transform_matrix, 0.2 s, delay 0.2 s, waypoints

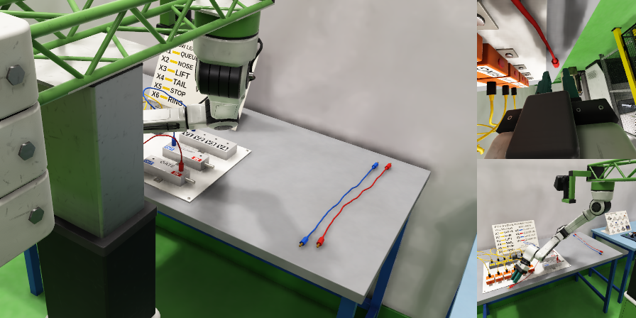R 421 605 899, -18 67 -72, -97 -25 0, 26. Base. Camera -638 -563 1813, 75 39 -53, 50 -86 8
matrix: 0.179 -0.967 -0.180 0.421 -0.695 -0.254 0.673 0.605 -0.696 0.005 -0.718 0.899; gripper: 0.026
base: 0.000 0.000 0.000

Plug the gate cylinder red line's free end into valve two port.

matrix: 0.175 -0.971 -0.163 0.416 -0.698 -0.239 0.675 0.621 -0.695 -0.004 -0.719 0.876
